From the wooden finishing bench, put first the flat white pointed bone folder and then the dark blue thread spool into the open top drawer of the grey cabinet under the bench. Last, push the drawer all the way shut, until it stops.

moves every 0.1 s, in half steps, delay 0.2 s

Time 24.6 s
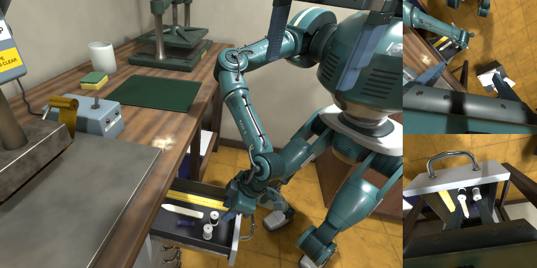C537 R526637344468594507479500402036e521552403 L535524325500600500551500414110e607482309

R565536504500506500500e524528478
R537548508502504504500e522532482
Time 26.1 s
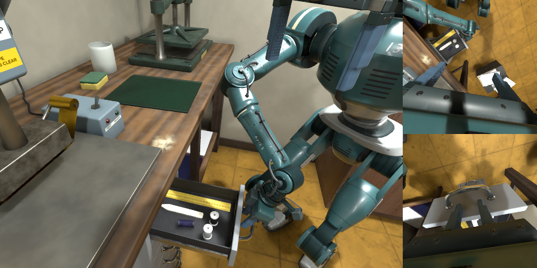C537 R535649348466594509475500403036e525560401 L535524325500600500551500414110e607482309

R441504516506502516500
R430502519506504518500e496492500
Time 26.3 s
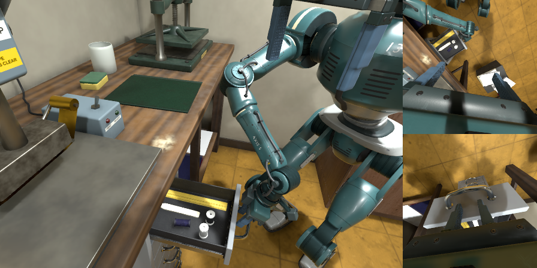C537 R531650349463592510474500403036e524560402 L535524325500600500551500414110e607482309

R424500520506504520500
R420500520506502522500
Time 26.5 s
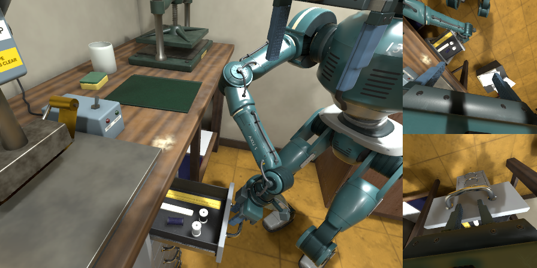C537 R522650351456589513473500404036e524559402 L535524325500600500551500414110e607482309

R420498520506502522500e494516519
R420498522506504522500
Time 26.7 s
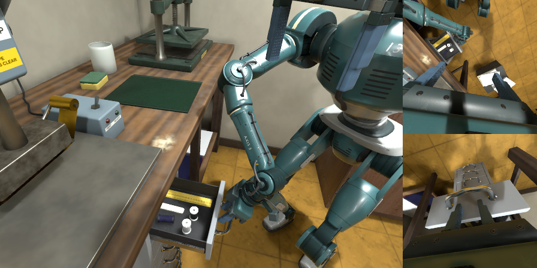C537 R513651354449585515472501404036e524559402 L535524325500600500551500414110e607482309

R420498522506504522500e497520514
R424500520506502522500e499522514
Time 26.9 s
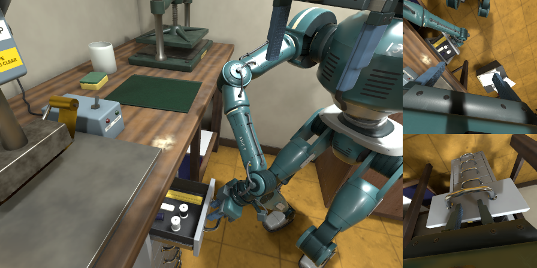C537 R504650356443580518471500404036e523561405 L534524325500600500551500414110e607482309

R426500519506502520500
R433498517506502518500
